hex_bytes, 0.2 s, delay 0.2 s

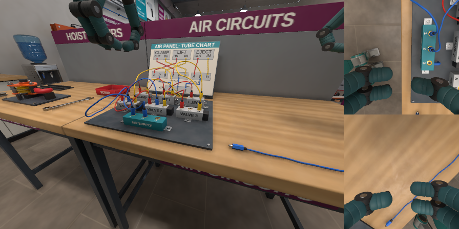R 387 -13 277, 10 100 0, 44 -4 -90, 20, tips 0 -19 130, 12 18 130, -12 18 131. L -100 -14 254, -9 100 0, 36 3 93, 20, tips 0 19 129, 12 -18 131, -12 -18 130. Base. Head 0 26. Camera 1057, 0 43 90, 100 0 0

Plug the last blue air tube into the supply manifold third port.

800800800800800800D66800800800800800800800800800800800800800800800D788008008008008008008008008007E57186E3800800
